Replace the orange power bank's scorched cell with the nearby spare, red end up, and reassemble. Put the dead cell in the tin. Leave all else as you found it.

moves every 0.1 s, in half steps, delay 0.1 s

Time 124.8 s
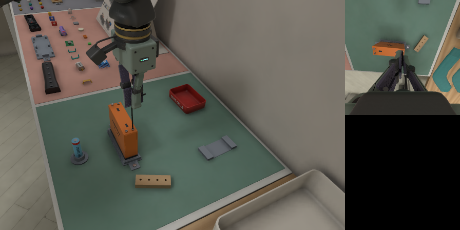C542 R487590360501600500559499419002e408546402

R495502504500392500500
R495502503500388500500e489484496
R496502500500388500500e495492498
R496502500500390500500e499504503
R495502498500388500500
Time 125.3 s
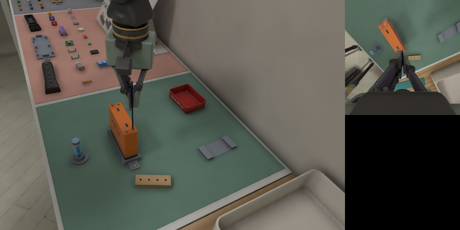C542 R486590361500600501600500505002e405539400

R496502497502390499500e497496499
R496502495502388499500e499498498
R497502495500392500500e500502500
R498502496500390500500e500498500
R500502496500388500500e503502501
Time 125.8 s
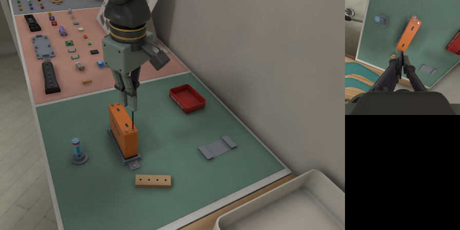C542 R484590360499600501547499588002e405539400

R500502496500388500500e502500499
R502502495500390500500e505508502
R502502495500390500500e504502500
R505502496500392500500e505506502
R505502496500388500500e502498499
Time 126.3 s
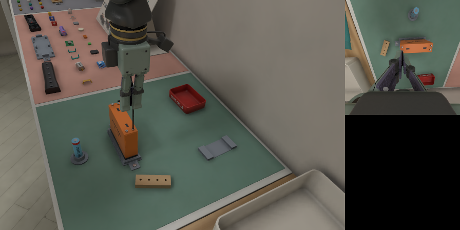C542 R485590359499600500449500586002e406539400

R505502497500390500500e504504500
R506502499500392500500e502498499
R506502499500390500500e504504500
R504502500500388500500e501496497
R505502502500388500500e501496497
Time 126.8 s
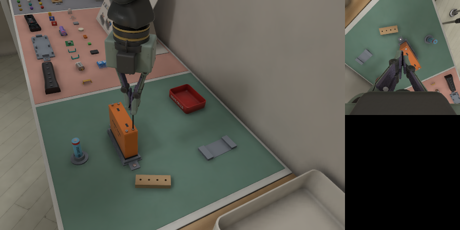C542 R486590358499600499400499501002e407539400

R506502504500388500500e499496498
R504502505500398500500
R502502504500434500500
hold
hold
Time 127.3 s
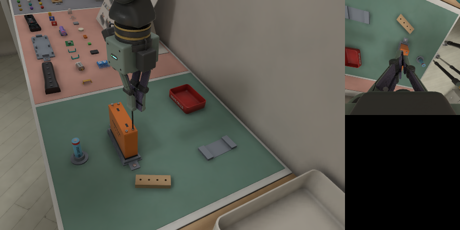C542 R487590359501600498430499429002e405536399

R500502500501500502500
hold
hold
R498496501500516500500
R498490501500534500500
